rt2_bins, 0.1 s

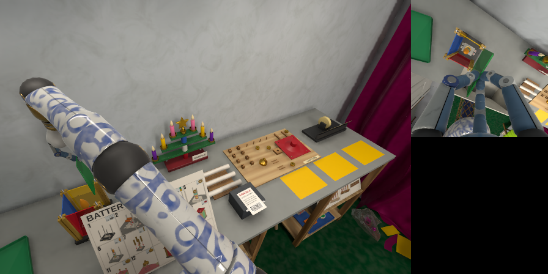R 630 283 371, 14 4 -99, 0 -100 -4, 0, tips 0 -9 147, 6 5 146, -5 5 146. Base. Camera 16 113 858, 68 -34 -65, -45 -89 0

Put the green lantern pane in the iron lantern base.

0 126 128 123 128 127 126 255 128 128 128 128 128 128 128 128 128 128 128 128
